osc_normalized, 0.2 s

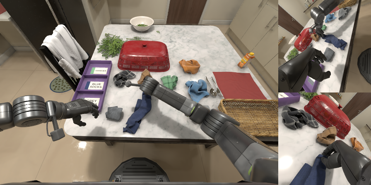R 534 -43 28, 0 0 -100, 99 -14 0, 0, tips 16 43 122, 20 59 125, 4 57 125, -12 54 122, -28 56 109. L 302 218 145, 0 -1 -100, -71 70 0, 39, tips 15 -19 124, 21 -74 125, 4 -74 125, -13 -75 122, -28 -76 109. Base. Head 0 52. Camera 77 2 644, 60 0 -80, 0 -100 0

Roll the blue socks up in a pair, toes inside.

[-0.049, 0.006, 0.131, 0.000, 0.000, 0.000, 1.00, 0.002, 0.006, 0.001, 0.000, 0.000, 0.000, 0.000, -0.006, 0.000, 0.000, -0.008, 0.000, 0.000, 0.000, 0.000, 0.000, 0.000, 0.000, 0.000, 0.000, 0.000, 0.17, 0.000, 0.000, 0.000, 0.000, 0.000, 0.000, 0.000, 0.000, 0.000, 0.000, 0.000, 0.000, 0.000, 0.000, 0.000, 0.000, 0.000, 0.000, 0.000, 0.000]
